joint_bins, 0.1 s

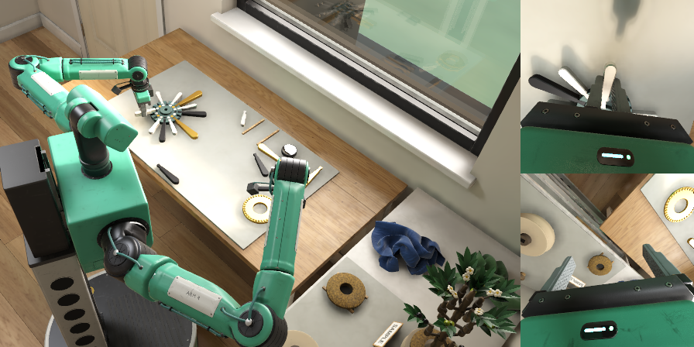R joints 118 57 -88 112 -66 106 -108, 477 -280 1111, 1 0 -100, 22 98 1, 110. L joints 98 115 -104 127 83 -86 11, 289 563 835, 0 0 -100, 2 100 0, 15. Torso joints 536. Base. Camera 13 -1039 2317, 29 59 -75, 92 -38 6

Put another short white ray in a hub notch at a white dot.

128 128 128 128 128 128 128 255 130 128 124 127 125 129 128 21 129 128 128 128
